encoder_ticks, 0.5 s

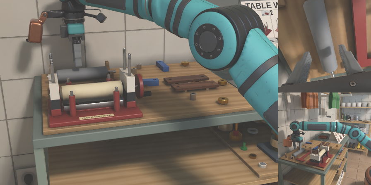R joints -23 48 39 0 93 -61, 1002 392 846, 0 -1 -100, -99 11 0, 54. Camera -106 592 1149, 88 -32 -35, -35 -94 -1
1790,2592,2496,2045,3104,1351,54

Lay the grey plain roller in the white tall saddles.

1791,2582,2562,2047,3041,1350,54
